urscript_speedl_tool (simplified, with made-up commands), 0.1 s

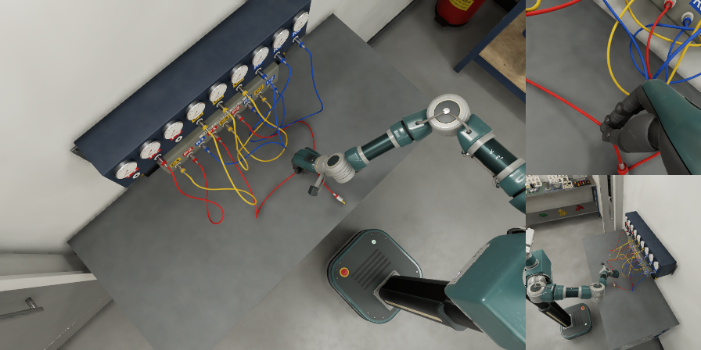R 126 1256 306, -6 99 -8, -78 0 63, 0, tips 14 39 126, 23 46 124, 7 49 125, -11 43 56, -22 42 51. Base. Camera 1322, 0 97 22, 100 0 0

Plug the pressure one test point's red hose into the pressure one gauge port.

speedl(in_tool([0.152, -0.092, 0.022, 0.00, 0.00, 0.00]), a=5)
rq_move(255)
set_thumb([0.000, 0.000, 0.000])
set_index([0.000, 0.000, 0.000])
set_middle([0.000, 0.000, 0.000])
set_ring([0.000, 0.000, 0.000])
set_little([0.000, 0.000, 0.000])
set_base([0.000, 0.000, 0.00])
